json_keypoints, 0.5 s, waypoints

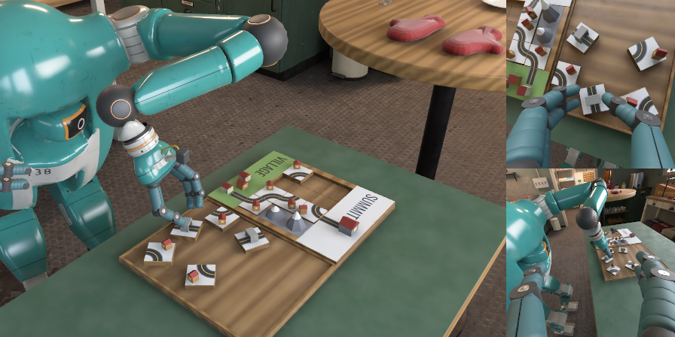R 384 -158 275, -10 94 -34, 99 9 -5, 126, tips 0 -75 146, 12 74 147, -12 74 147. L 435 122 65, 35 29 -89, 40 -91 -14, 32, tips 0 25 146, 12 -24 147, -12 -24 147. Base. Camera 1112 -282 679, -64 53 -55, 64 77 1
{"right": {"points": [395.9, -270.2, 314.8, 311.0, -164.5, 278.1, 456.3, -151.1, 271.1], "thumb": [0.0, -74.9, 145.6], "index": [11.5, 73.6, 146.7], "middle": [-11.5, 73.6, 146.7]}, "left": {"points": [393.8, 86.6, 171.8, 445.6, 98.1, 61.1, 425.1, 145.0, 68.4], "thumb": [0.0, 25.2, 145.8], "index": [11.5, -23.5, 146.5], "middle": [-11.5, -23.8, 146.7]}, "base": [0.0, 0.0, 0.000]}

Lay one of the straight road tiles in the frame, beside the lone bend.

{"right": {"points": [395.8, -270.0, 314.8, 311.0, -164.3, 278.1, 456.3, -151.0, 271.1]}, "left": {"points": [395.1, 86.2, 160.1, 446.2, 96.3, 49.0, 426.9, 143.1, 56.1], "thumb": [0.0, 25.1, 145.9], "index": [11.5, -24.2, 146.3], "middle": [-11.5, -23.5, 146.5]}, "base": [-0.1, 0.2, 0.000]}
